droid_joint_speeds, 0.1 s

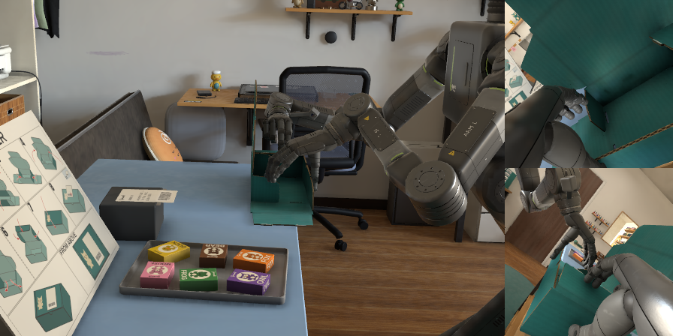R joints 34 21 -15 76 100 -85 -74, 476 -101 931, 0 63 -77, 0 77 63, 61, tips 15 9 124, 23 85 125, 6 85 125, -10 40 66, -21 40 59. L joints 39 30 -57 121 2 -94 66, 458 100 919, 24 2 -97, -96 -11 -24, 96, tips 15 7 124, 21 -106 123, 4 -100 125, -12 -96 121, -28 -97 106. Torso joints 325. Base. Camera 517 1486 1341, 2 -96 -27, -100 -3 3

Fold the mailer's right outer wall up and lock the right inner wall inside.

[0.12, 0.08, -0.21, 0.23, -0.34, 0.06, 0.36, 0.47, 0.000, 0.030, 0.000, 0.000, -0.020, 0.000, 0.005, -0.021, 0.000, 0.000, 0.010, -0.018, 0.006, 0.000, -0.020, 0.00, 0.00, 0.00, 0.00, 0.00, 0.00, 0.00, 0.03, 0.000, 0.025, -0.011, 0.000, 0.000, 0.000, 0.000, 0.000, 0.000, 0.000, 0.000, 0.000, 0.000, 0.000, 0.000, 0.000, 0.000, 0.000, 0.00]
